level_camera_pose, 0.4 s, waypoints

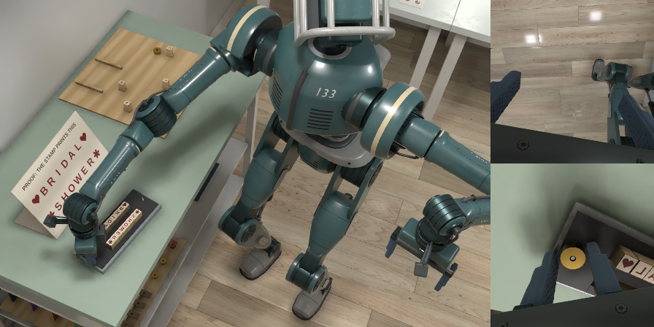R -326 1420 789, -2 100 0, -11 0 99, 34. L 417 1155 625, 0 100 0, -78 0 63, 110. Base. Camera 1456, 4 79 61, 100 -5 0
R419855447498600500489500599034 L604789406500600500422500563110 B500500500

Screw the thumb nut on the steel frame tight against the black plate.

R418855447499600499413499549034
